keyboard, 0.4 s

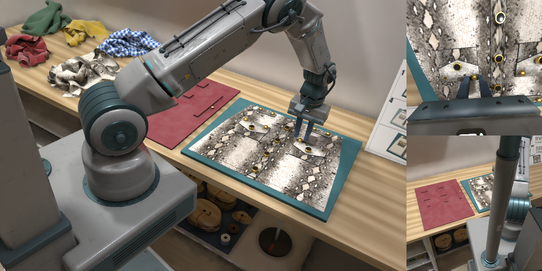R 336 664 850, 0 100 0, -84 0 54, 21. Base. Camera 712, 2 62 78, 100 -4 0

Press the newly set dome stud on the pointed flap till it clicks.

> x21
